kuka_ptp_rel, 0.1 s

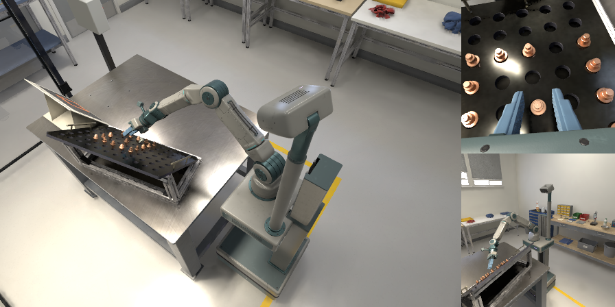R joints 9 50 23 83 64 20 133, 780 187 179, 56 58 -60, 7 -75 -66, 35. Torso joints 590. Base. Camera -199 626 1284, 35 -47 -81, -81 -59 -1

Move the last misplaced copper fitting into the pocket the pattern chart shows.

PTP_REL {A1 -0.08, A2 0.09, A3 0.06, A4 -0.01, A5 0.08, A6 -0.15, A7 -0.08}
